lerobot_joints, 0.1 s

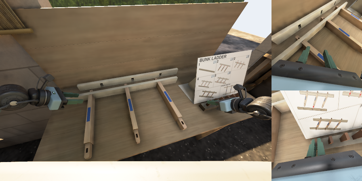R joints 89 88 -87 109 -111 27 17, 504 -463 66, 65 17 -74, 26 -97 0, 6. L joints 141 83 -130 124 -89 32 -8, 474 304 145, 50 -50 -70, -71 -71 0, 46. Torso joints 423. Base. Head 0 48. Camera 184 0 529, 67 0 -74, 0 -100 0
{"right_j1.pos": 88.6, "right_j2.pos": 88.0, "right_j3.pos": -87.0, "right_j4.pos": 109.5, "right_j5.pos": -111.2, "right_j6.pos": 27.1, "right_j7.pos": 16.9, "right_grip.pos": 6, "left_j1.pos": 140.7, "left_j2.pos": 83.1, "left_j3.pos": -129.8, "left_j4.pos": 124.1, "left_j5.pos": -89.5, "left_j6.pos": 31.6, "left_j7.pos": -8.2, "left_grip.pos": 42, "t1.pos": 422.6, "forward.pos": 0.0, "left.pos": 0.0, "turn_left.pos": 0.0, "pan.pos": -0.1, "tilt.pos": 48.1}

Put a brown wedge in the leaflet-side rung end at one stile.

{"right_j1.pos": 89.0, "right_j2.pos": 88.4, "right_j3.pos": -86.5, "right_j4.pos": 109.9, "right_j5.pos": -110.5, "right_j6.pos": 27.9, "right_j7.pos": 16.4, "right_grip.pos": 0, "left_j1.pos": 140.7, "left_j2.pos": 83.2, "left_j3.pos": -129.8, "left_j4.pos": 124.1, "left_j5.pos": -89.5, "left_j6.pos": 31.6, "left_j7.pos": -8.2, "left_grip.pos": 42, "t1.pos": 422.6, "forward.pos": 0.0, "left.pos": -0.1, "turn_left.pos": 0.0, "pan.pos": -0.2, "tilt.pos": 48.1}
